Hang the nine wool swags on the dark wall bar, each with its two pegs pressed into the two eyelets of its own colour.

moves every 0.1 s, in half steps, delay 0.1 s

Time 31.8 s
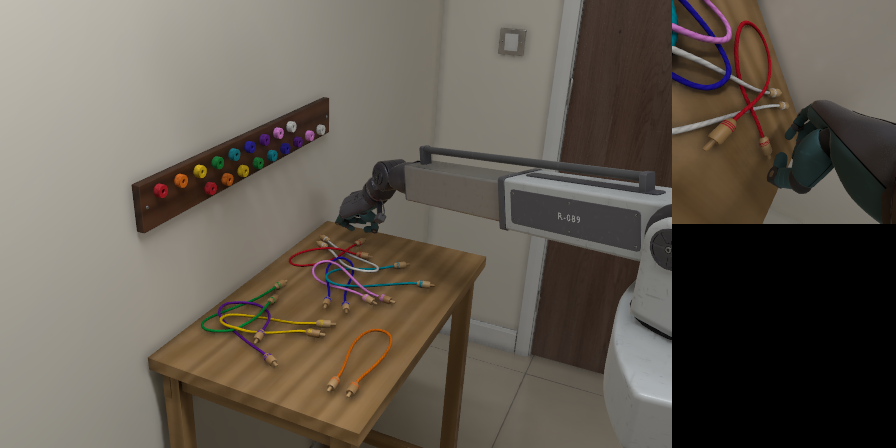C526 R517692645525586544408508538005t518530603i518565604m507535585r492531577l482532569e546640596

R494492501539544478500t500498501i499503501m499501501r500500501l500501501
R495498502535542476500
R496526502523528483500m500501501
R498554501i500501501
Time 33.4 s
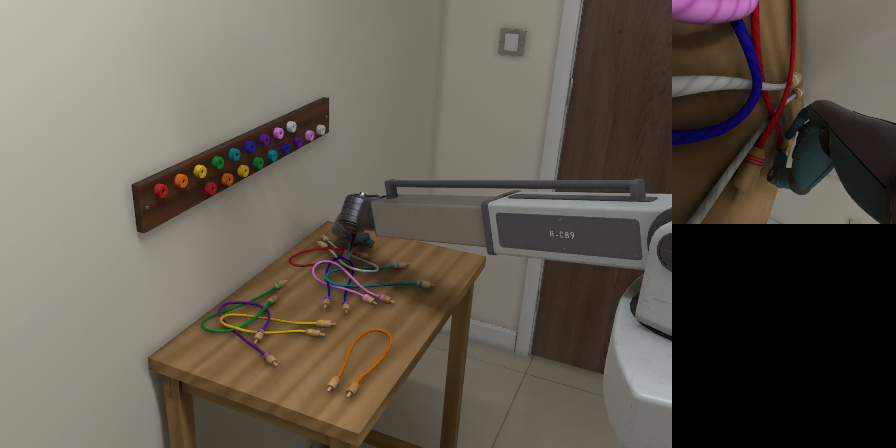C526 R518700645553567552426507567009t518528604i518567605m507537586r492531578l482533570e529655584

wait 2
R497504499
R497506499502500499500
R497506499
R500504500
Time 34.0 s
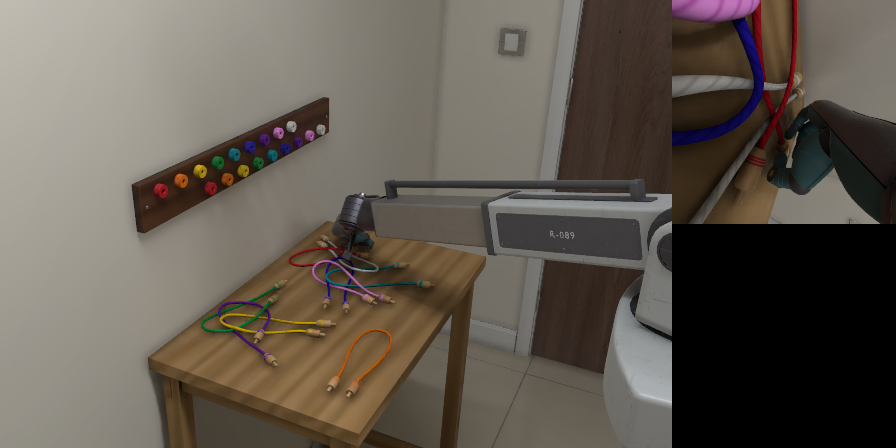C526 R517701645553567552426507567009t518528604i518567605m507537586r492531578l482533570e529656584

R500506500
R500500500
hold
hold
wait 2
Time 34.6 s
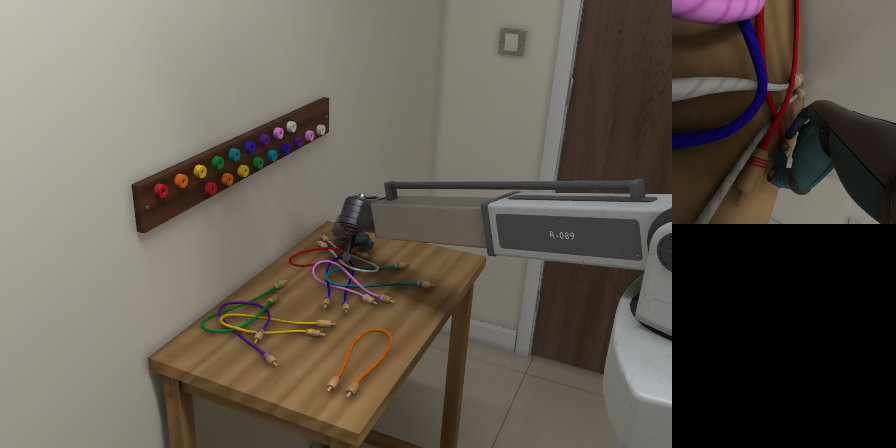C526 R517701645554566552426507567009t518528604i518567605m507537586r492531578l482533570e529656584

hold
Rt500503500i500497500
R498502501498502501500t500505500i501495499
hold
Ri501495499
R500502500i501495499
Rt500501500
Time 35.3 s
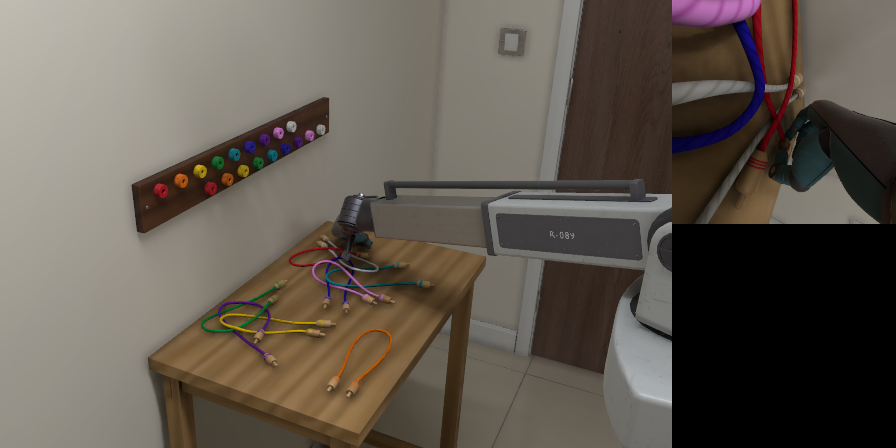C526 R517701645554567551427507568002t518533604i519563604m507537586r492531578l482533570e528656584

Rt500500499i500498499r500500499
Rt501506496i501493496m500498497r500499497l501499498
R502498499t501512493i502488493m500498496r500499496l501499496
R504472498500498500500t501510495i502491495m500498496r500499496l502499496
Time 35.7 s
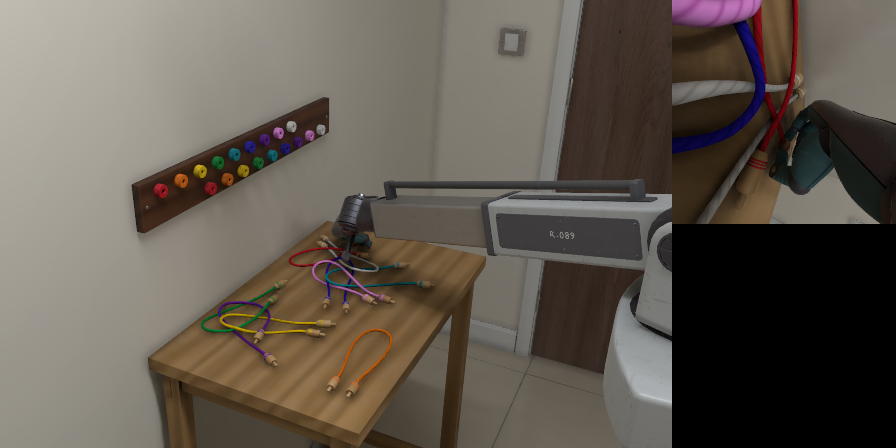C526 R517701645554567551427507568000t518533603i519560604m507536586r492531577l482532570e528656584

R509440496500496500500t500504498i501496498m500498496r500499496l502500496
R513412494501492502500m500498496r500499496l502500496
R516394491501486502500m500499496r500499496l501499496
R517380490502482504500i501494497m500499496r500499496l500499496
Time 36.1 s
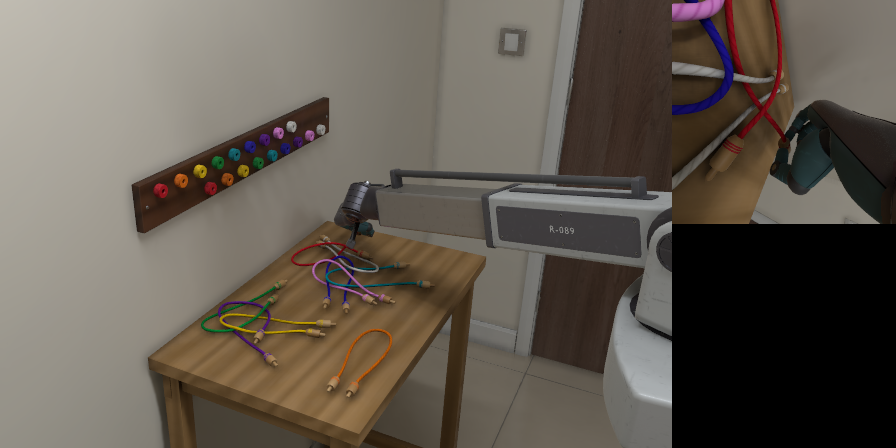C526 R519690645552567553425506565000t518535603i519561604m507533581r492530573l484532564e531647583

R518374492502480504500m500499496r500499496l500499496
R518374492502478504500t500505497i501492496m500499496r500499496
R518374492502476504500t500506496i501490495m500499496r500499496l500500498
R518374492502474504500t500508495i502489494m500500496r500500496l500501498
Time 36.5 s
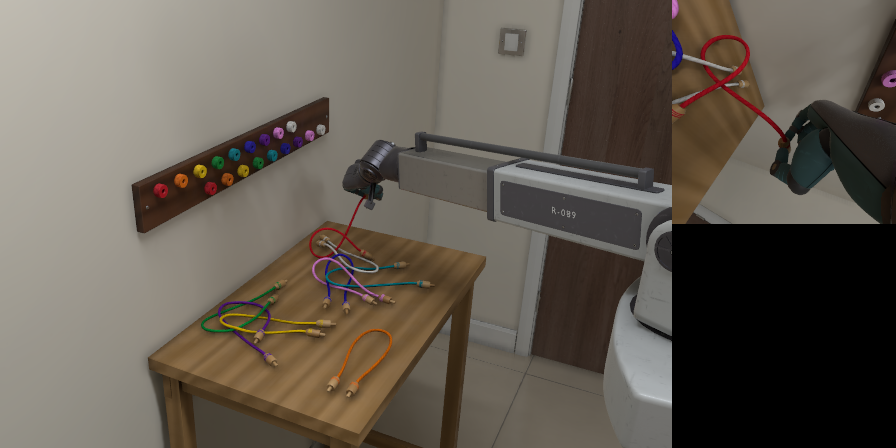C526 R522665643542568561416504554000t518535603i519561604m507532576r492528568l483530559e542625580

R518374492502474504500t501510494i503488493m500500497
R516374491502472505500t501511493i503487491m500500497
R517374490502472505500t501512493i501486491r500501498
R516376491501470506500t501515491i500483489r500501498
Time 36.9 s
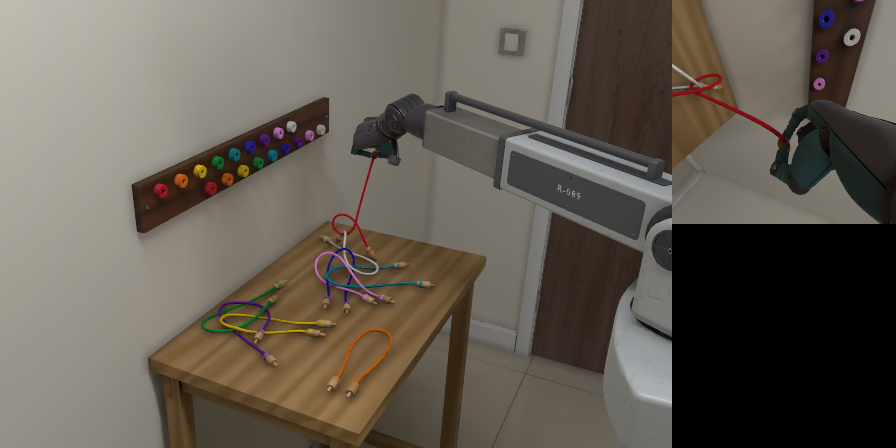C526 R526634640524568569406500534000t518535603i521560604m507532571r492528565l483531557e556597578

R513378490500470504500i502484490m500501499
R512376488500468504500
R511376484500468504500
R507376482499468507500
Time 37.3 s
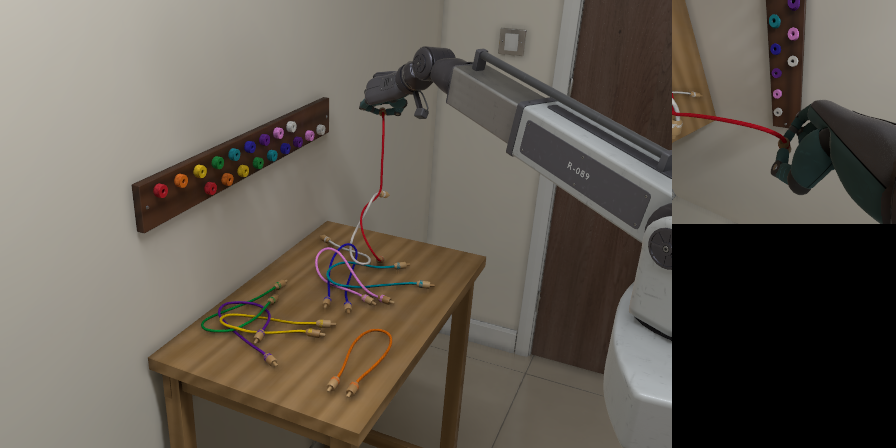C526 R528611638509568572401497515000t517535604i519560604m507533570r492529564l483531556e564581579

R501380478499468507500
R493388464498468505500
R482404445498466505500
R470438417496466506500
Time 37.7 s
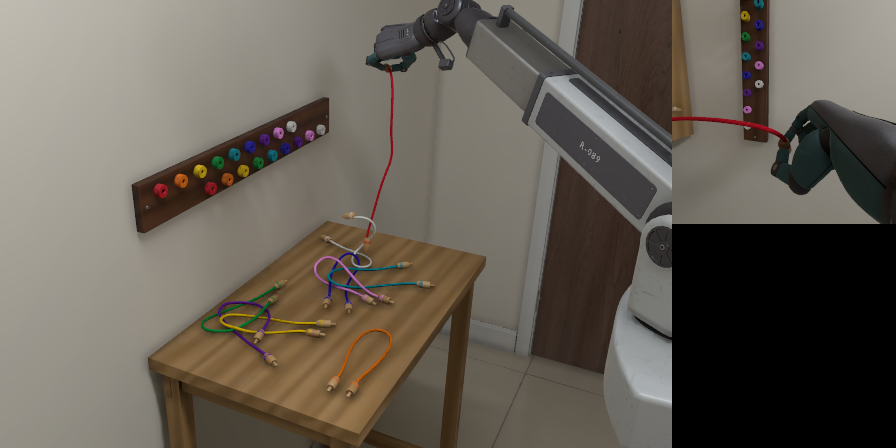C526 R529586632489569572401492492000t517535604i519560604m507533570r492529564l483531556e572560580

R462470394496466506500
R456492382495468504500
R455500380495468504500
R456508382495466504500t503516490
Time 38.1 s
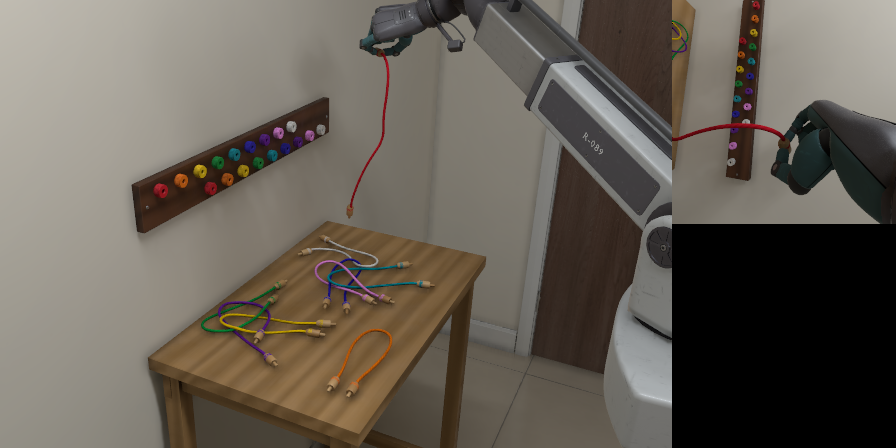C526 R521576612469568566406488468000t517535604i519560604m507533570r492529564l483531556e573554570

R453510381493466503500
R453512381493468503500
R453514381493468503500
R453516381495468502500
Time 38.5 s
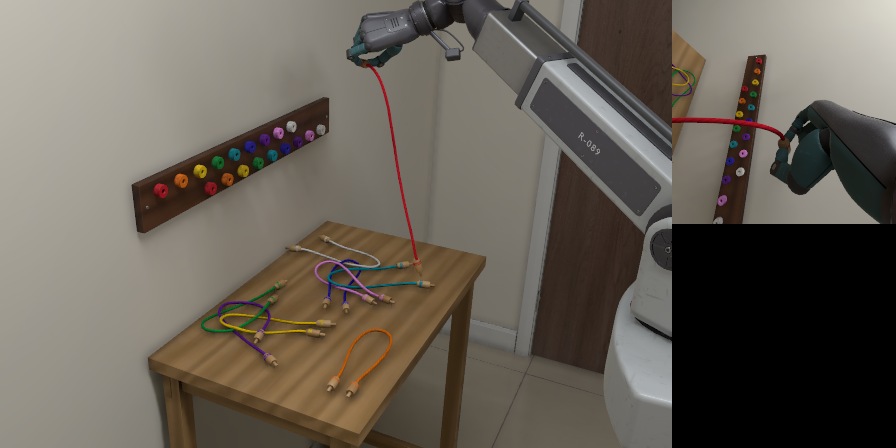C526 R512577586453569555416484448000t518535604i519560604m507533570r492529564l483531556e570556556

R452518383495470502500
R450522384493470503500
R448524383492470501500
R444528385494472501500
